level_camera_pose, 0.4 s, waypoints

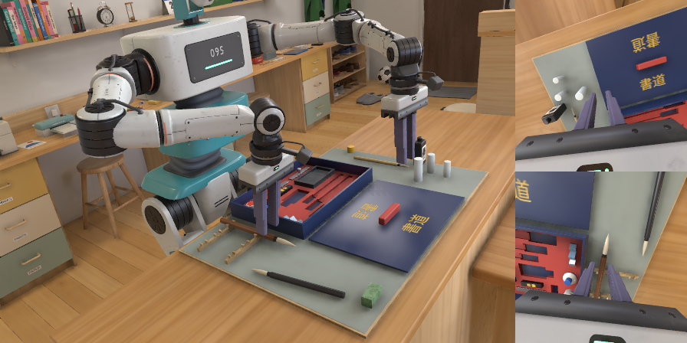R -46 499 829, -11 99 10, -64 0 -77, 31. L 314 456 1005, 1 100 -1, -76 0 -65, 23. Base. Camera 554, -6 41 91, 99 14 0
R489625457489599510436500423031 L578614501501600499424500435023 B500500500

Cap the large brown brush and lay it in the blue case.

R488625457489599510436500423031 L592615507500600500422500437023
